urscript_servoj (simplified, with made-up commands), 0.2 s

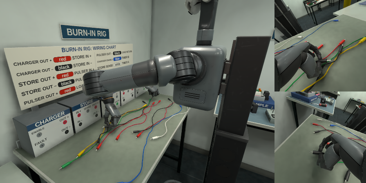R joints 48 66 -63 75 -100 105 29, 459 -397 29, 10 -33 -94, -99 8 -13, 0, tips 16 34 107, 25 55 108, 6 45 63, -14 43 56. L joints 68 45 -86 76 -86 99 50, 462 185 27, 13 31 -94, 99 -2 13, 0, tips 14 -37 106, 25 -57 108, 6 -45 64, -14 -42 57. Torso joints 672. Base. Camera -53 717 495, 49 -80 -33, -85 -52 0
right: servoj([0.8367, 1.1583, -1.1016, 1.3085, -1.7446, 1.8338, 0.5124])
right: rq_move(255)
right: set_thumb([0.016, 0.034, 0.107])
right: set_index([0.025, 0.055, 0.108])
right: set_middle([0.006, 0.045, 0.063])
right: set_ring([-0.014, 0.043, 0.056])
left: servoj([1.1847, 0.7924, -1.4940, 1.3285, -1.4948, 1.7307, 0.8702])
left: rq_move(255)
left: set_thumb([0.014, -0.037, 0.106])
left: set_index([0.025, -0.057, 0.108])
left: set_middle([0.006, -0.045, 0.064])
left: set_ring([-0.014, -0.042, 0.057])
set_torso([0.672])
set_base([0.000, 0.000, 0.0000])

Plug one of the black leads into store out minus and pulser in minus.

right: servoj([0.8492, 1.1836, -1.0931, 1.3554, -1.7384, 1.8486, 0.5104])
right: set_thumb([0.019, 0.040, 0.104])
right: set_index([0.025, 0.049, 0.104])
right: set_ring([-0.013, 0.043, 0.056])
left: servoj([1.2042, 0.8184, -1.4842, 1.3722, -1.4934, 1.7427, 0.8709])
left: set_thumb([0.020, -0.051, 0.099])
left: set_index([0.024, -0.043, 0.099])
left: set_ring([-0.013, -0.042, 0.057])
set_base([0.000, 0.000, 0.0003])
